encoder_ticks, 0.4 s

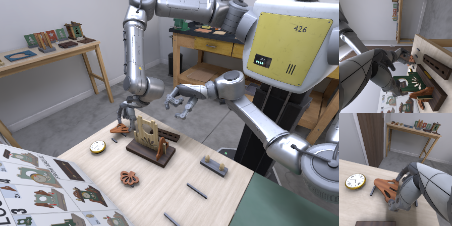R joints 94 54 -119 99 -120 70 -9, 635 -323 35, 39 9 -92, 9 -99 -6, 41, tips 13 13 131, 17 92 131, 7 47 70, -11 45 62. L joints 60 22 -87 124 -14 -75 28, 511 -146 152, 82 -4 -57, -12 96 -23, 19, tips 16 -26 122, 17 -76 123, 7 -47 80, -11 -43 71. Torso joints 745. Base. Camera 817 249 539, -47 -63 -61, -79 62 -2
3116,2658,691,3172,683,2845,1940,41,13,13,131,17,92,131,7,47,70,-11,45,62,2727,2297,1056,3454,1888,1200,2366,19,16,-26,122,17,-76,123,7,-47,80,-11,-43,71,745,0,0,2048

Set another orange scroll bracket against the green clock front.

3157,2781,697,3327,561,2750,1954,26,14,25,128,18,76,129,7,48,68,-11,46,60,2713,2354,1121,3463,1932,1419,2408,19,16,-26,122,17,-75,123,7,-47,80,-11,-43,71,745,0,0,2048
